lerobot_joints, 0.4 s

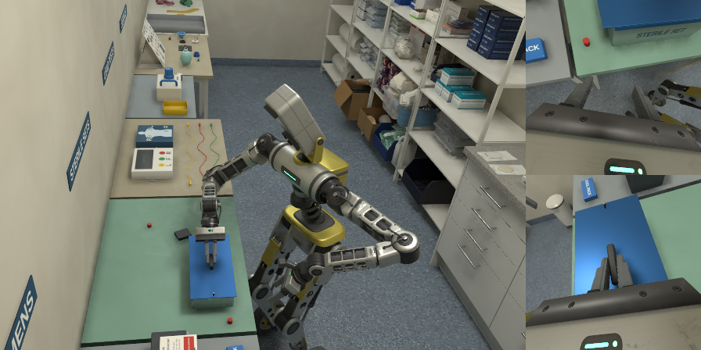R joints 41 31 -55 108 -124 56 -5, 464 15 101, 34 68 -64, 89 -45 0, 14. L joints 46 94 -69 131 -95 34 -15, 358 268 105, 41 -45 -79, -76 -65 -2, 70. Torso joints 407. Base. Camera 1154 1161 1348, -52 -66 -54, -81 57 8
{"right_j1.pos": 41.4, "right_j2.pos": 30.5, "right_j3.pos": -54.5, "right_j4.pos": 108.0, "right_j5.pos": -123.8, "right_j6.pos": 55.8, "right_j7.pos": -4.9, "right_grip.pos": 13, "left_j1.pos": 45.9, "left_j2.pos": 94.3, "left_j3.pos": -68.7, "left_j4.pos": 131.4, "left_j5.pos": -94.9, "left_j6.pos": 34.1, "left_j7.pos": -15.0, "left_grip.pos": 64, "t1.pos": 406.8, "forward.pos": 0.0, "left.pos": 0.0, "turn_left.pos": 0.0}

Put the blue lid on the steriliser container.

{"right_j1.pos": 41.5, "right_j2.pos": 30.6, "right_j3.pos": -54.5, "right_j4.pos": 108.2, "right_j5.pos": -123.7, "right_j6.pos": 55.9, "right_j7.pos": -4.9, "right_grip.pos": 0, "left_j1.pos": 44.5, "left_j2.pos": 79.5, "left_j3.pos": -66.7, "left_j4.pos": 122.9, "left_j5.pos": -120.9, "left_j6.pos": 47.2, "left_j7.pos": 10.0, "left_grip.pos": 50, "t1.pos": 407.0, "forward.pos": 0.1, "left.pos": 0.0, "turn_left.pos": 0.0}
